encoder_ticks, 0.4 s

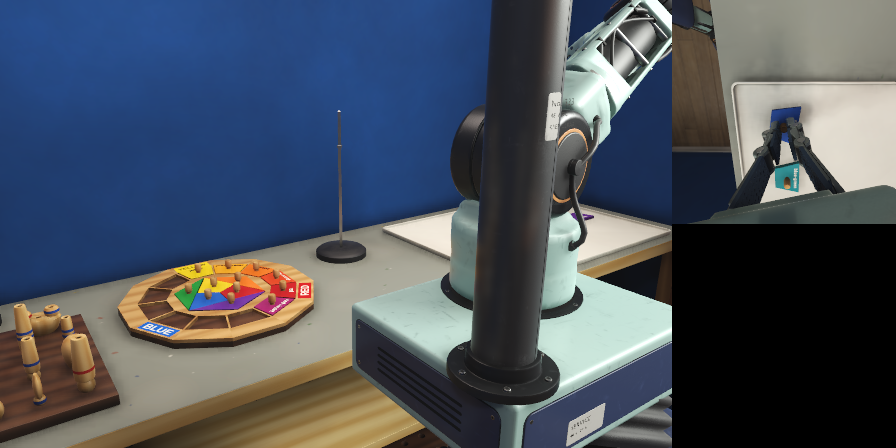R joints 83 63 54 88 -56 59 62, 394 -419 35, 0 1 -100, 97 26 0, 12. Torso joints 359. Base. Camera -356 468 448, 81 -51 -30, -54 -84 -2
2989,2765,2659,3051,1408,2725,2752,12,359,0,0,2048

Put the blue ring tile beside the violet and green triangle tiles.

2997,2760,2675,3053,1406,2739,2755,0,360,0,0,2048
